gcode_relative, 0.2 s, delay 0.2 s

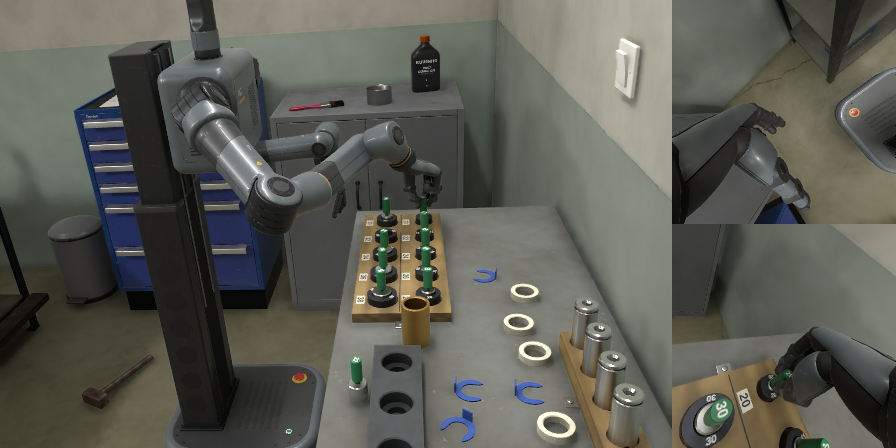R 543 -50 926, 4 4 -100, 80 60 6, 8, tips 16 33 123, 24 56 124, 6 58 124, -14 43 57. L 238 316 776, -62 9 -78, -78 -5 62, 96, tips 17 13 122, 29 -106 123, 6 -107 125, -18 -107 121. Base. Camera 492 -1485 1543, -10 90 -42, 99 8 -8

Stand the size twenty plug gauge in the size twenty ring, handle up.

T1 G91 G1 X0.1 Y-0.2 Z-1.7 A0.0 B0.0 C0.0 S0.0
